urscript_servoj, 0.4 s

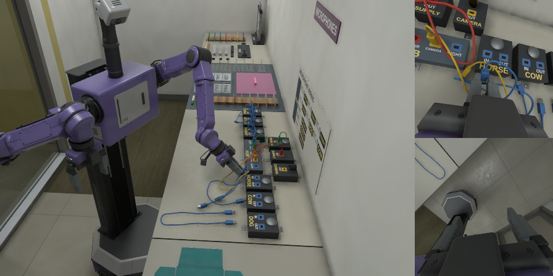R joints 80 98 128 120 -14 -148 86, 346 -429 290, 0 0 -100, 0 -100 0, 94. L joints 124 -3 30 97 -88 -54 147, 594 106 70, 61 26 -75, 46 -88 7, 15. Torso joints 726. Base. Camera 1071 -911 951, -44 71 -54, 85 53 0
servoj([1.3934, 1.7020, 2.2257, 2.0924, -0.2452, -2.5862, 1.5053]) # right
rq_move(0) # right
servoj([2.1605, -0.0513, 0.5193, 1.6983, -1.5444, -0.9504, 2.5588]) # left
rq_move(215) # left
set_torso([0.726])
set_base([0.000, 0.000, 0.0000])

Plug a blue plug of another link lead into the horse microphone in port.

servoj([1.3939, 1.7023, 2.2248, 2.0923, -0.2465, -2.5849, 1.5037]) # right
servoj([2.2043, -0.1620, 0.5673, 1.8658, -1.5509, -1.0254, 2.8157]) # left
rq_move(254) # left
set_base([0.000, 0.000, -0.0002])
